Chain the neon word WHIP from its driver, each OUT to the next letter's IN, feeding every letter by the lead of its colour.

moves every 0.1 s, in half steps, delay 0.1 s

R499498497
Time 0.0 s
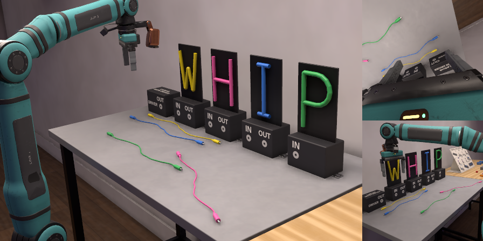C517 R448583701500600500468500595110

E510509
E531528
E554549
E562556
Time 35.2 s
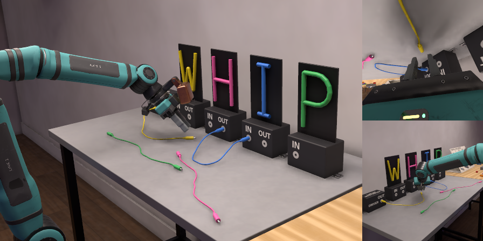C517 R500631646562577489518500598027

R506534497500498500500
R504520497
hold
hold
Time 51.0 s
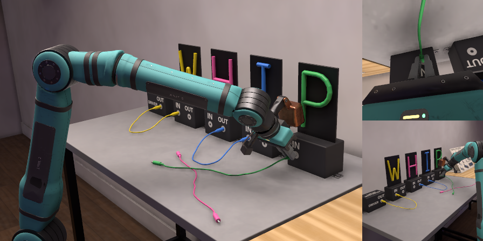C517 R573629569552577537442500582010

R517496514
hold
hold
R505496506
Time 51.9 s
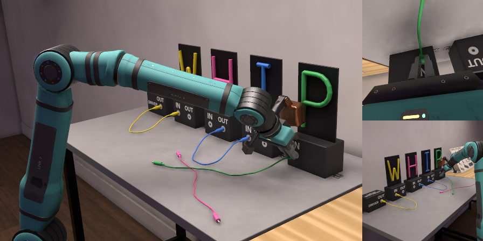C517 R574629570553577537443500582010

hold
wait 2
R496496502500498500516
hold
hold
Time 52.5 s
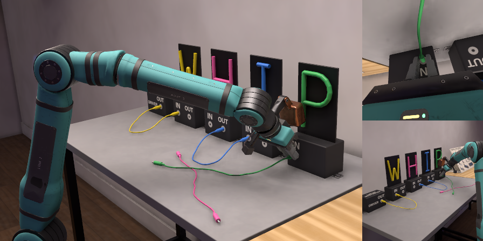C517 R574629570553576537442500582026

hold
R488486496500496500505
R469466488500490500500
R446450486500480500500
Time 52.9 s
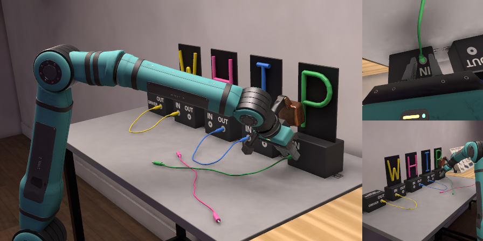C517 R573628570552577538441500581031

R424446491500468500500
R414454503500458500500
R409468514500454500500
R408478523500452500500
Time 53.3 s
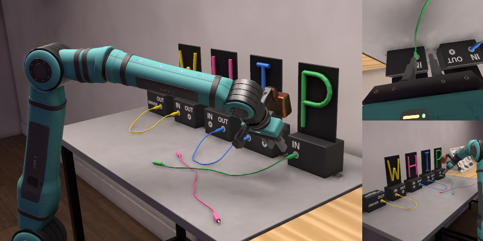C517 R564621568546577545430500572031

R408486529500450500500
R410490531500450500500
R409492531501450502500
R409492530499450503500
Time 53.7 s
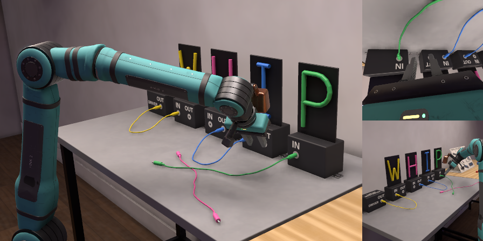C517 R548618573531576556412501548031

R408494530499448503500
R408496529499448503500
R408498529500448500500
R408500528500450500500
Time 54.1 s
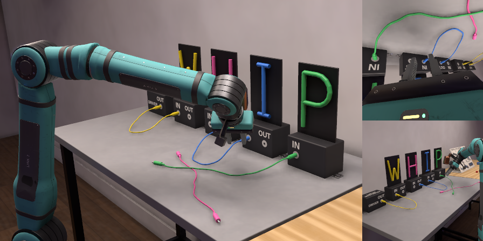C517 R533618577514577562402500521031

R407500527500450500500
R408502526498450502500
R407502526498450502500
R407504525500450502500
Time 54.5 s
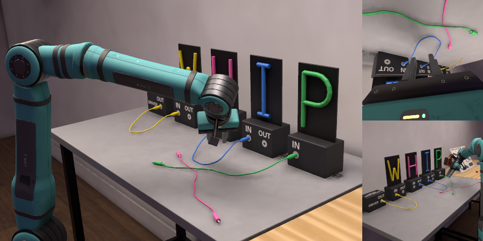C517 R519618581497577563400501494031

R407504525500450502500
R409506523500448502500
R408506523498448500500
R409506522500450500500
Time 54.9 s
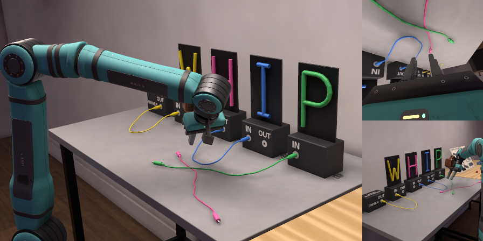C517 R504619585479577560406501467031

R411508523499452502500
R420506519499456502500
R436504516499464502500
R455502511500474500500
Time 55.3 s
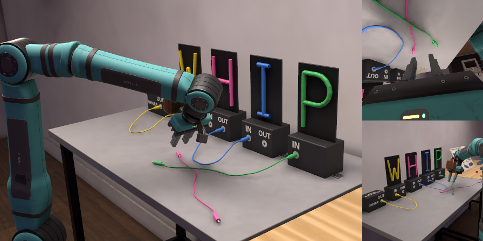C517 R492620588466578553416501445031

R473500507500484500500
R485500503
R492498501
hold
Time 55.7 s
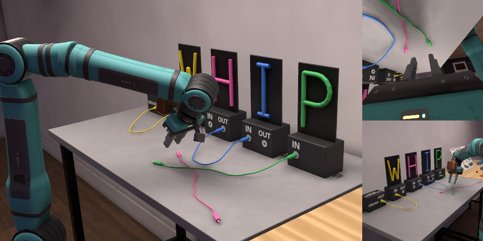C517 R486621589460578549423500436031

hold
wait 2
R486514504498502499500
R472532508498504499500
R456550512498508499500
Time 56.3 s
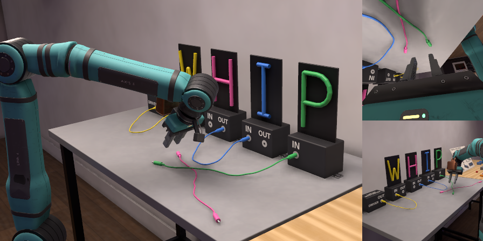C517 R486621589460578548423500436031

R449560515500508500500
R452562515500508500500
R459558513500506500500
R470548512
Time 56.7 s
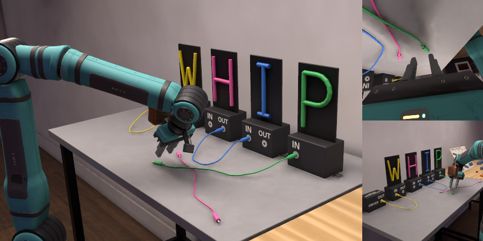C517 R479630591462578550421500439031

R480536510498502499500
R488522506
hold
hold
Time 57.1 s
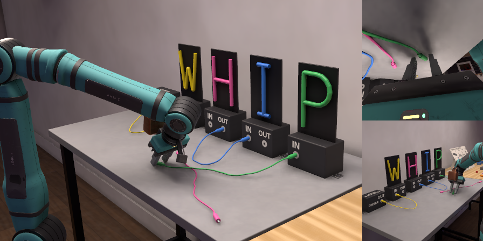C517 R475637593463578550420500440031

R499500502500500500469
hold
hold
R499500502
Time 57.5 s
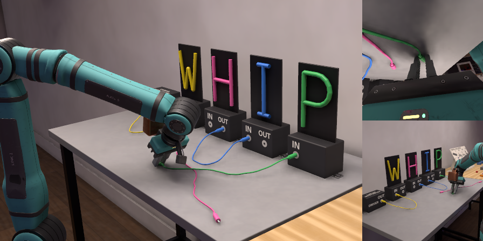C517 R475638593463578550420500440011

hold
hold
R502476501500506500500
R506454502500512500500
R520440500500522500500
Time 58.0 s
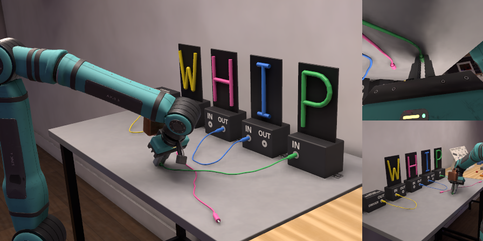C517 R475638593463578550419500441011

R534442500500532500500
R554456498500540500500
R566468495500544500500
R573478495501548498500
